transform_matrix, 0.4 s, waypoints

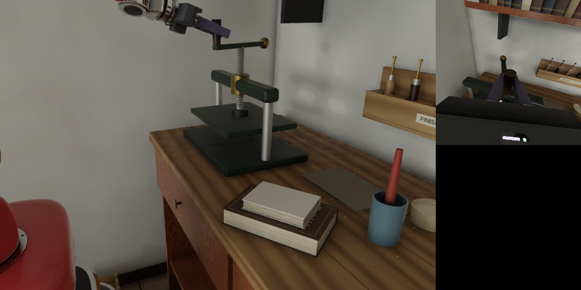R 644 371 380, 92 17 -34, 18 -98 0, 26. Camera 220 -594 429, 36 86 -35, 92 -39 -1
matrix: 0.337 0.183 0.924 0.644 0.063 -0.983 0.172 0.371 0.939 0.001 -0.343 0.380; gripper: 0.026

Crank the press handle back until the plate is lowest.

matrix: 0.330 0.286 0.900 0.662 0.099 -0.958 0.268 0.472 0.939 0.001 -0.344 0.378; gripper: 0.022
